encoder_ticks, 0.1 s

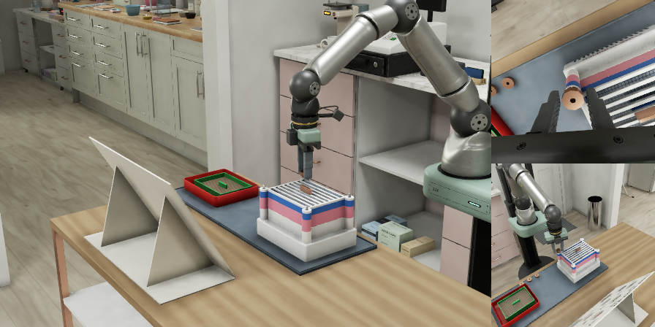R joints 26 32 26 91 -15 61 -157, 585 -73 152, -1 1 -100, 33 94 1, 33. Torso joints 467. Base. Camera 1654 1273 771, -52 -79 -33, -83 56 -2
2349,2415,2348,3081,1874,2741,267,33,467,0,0,2048

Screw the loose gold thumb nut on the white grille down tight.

2339,2413,2334,3081,1883,2739,317,0,467,0,0,2048
